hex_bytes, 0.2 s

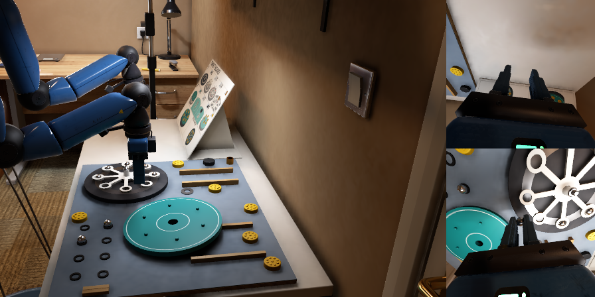R -205 525 1019, 0 100 -1, -18 1 98, 15. L -266 502 1437, 20 98 4, -18 -1 98, 40. Base. Camera 1388, 2 39 92, 100 -4 0

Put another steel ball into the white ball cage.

768976892800800800FFB800800800800800800922800800800
